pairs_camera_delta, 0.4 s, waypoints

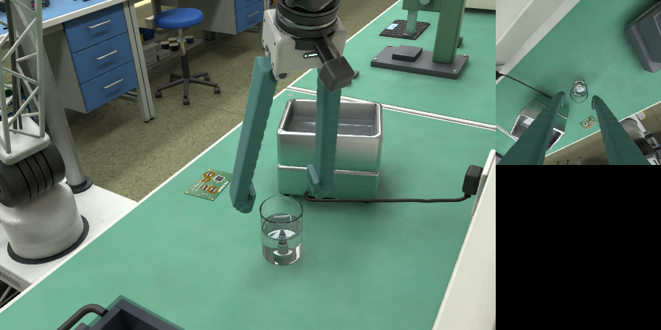R 52 36 727, -3 61 79, -97 18 -17, 96. Camera 566, -6 -84 -55

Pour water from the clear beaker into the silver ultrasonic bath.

position x=+4 y=+50 z=+32 grip=-7
